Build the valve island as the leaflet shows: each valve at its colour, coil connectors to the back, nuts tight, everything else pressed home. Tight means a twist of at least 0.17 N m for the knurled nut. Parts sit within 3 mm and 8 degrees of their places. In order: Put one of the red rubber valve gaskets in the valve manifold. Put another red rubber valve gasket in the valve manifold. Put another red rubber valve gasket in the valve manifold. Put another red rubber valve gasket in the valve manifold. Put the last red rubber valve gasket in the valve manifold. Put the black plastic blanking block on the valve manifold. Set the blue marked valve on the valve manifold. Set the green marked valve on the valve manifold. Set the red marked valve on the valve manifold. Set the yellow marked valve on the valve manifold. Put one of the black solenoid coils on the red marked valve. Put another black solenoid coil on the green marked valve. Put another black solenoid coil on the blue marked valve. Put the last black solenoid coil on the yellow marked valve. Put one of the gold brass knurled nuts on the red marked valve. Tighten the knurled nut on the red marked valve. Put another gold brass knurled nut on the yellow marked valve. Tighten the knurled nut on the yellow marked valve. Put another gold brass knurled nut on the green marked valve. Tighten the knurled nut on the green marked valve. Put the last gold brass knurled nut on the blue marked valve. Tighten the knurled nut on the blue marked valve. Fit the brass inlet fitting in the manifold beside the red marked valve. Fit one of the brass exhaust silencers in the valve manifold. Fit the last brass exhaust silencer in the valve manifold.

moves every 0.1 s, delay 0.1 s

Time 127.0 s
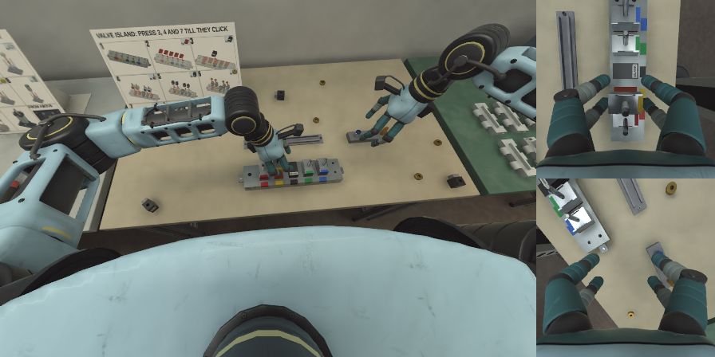C567 R575602332480598509541500591067t519458631i519542631m481541631r481459631e625547261 L513619314542591503508500400039t519528631i519472631m481469631r481530631e415570295

L499510499m500519495r500481495
hold
Lm500520495
Lr500480495
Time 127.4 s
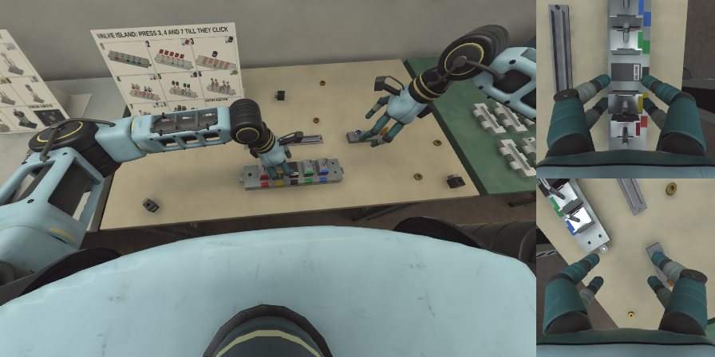C567 R575602332480598509541500591067t519458631i519542631m481541631r481459631e625548261 L513623314542591503508500400039t519528631i519472631m481469631r481530631e415571295

Lm500521495
hold
Lr500479494
Lm500522494
Lr500478494
Lm500523494
hold
Lr500477494
L499501499m500524494
L500503499m500524493
L500505499m500525493r500476493
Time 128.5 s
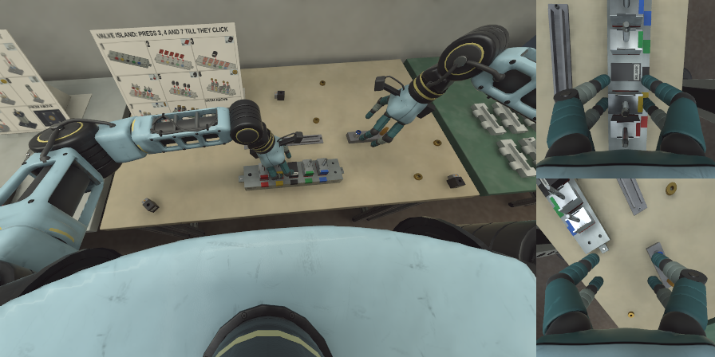C567 R575602332480598509541500591067t519458631i519542631m481541631r481459631e625548261 L513623314542591504508500400039t519528631i519472631m481470631r481530631e415572294

L500506499
L499506499r500475493
L499507499m500526493
L499507499m500526492
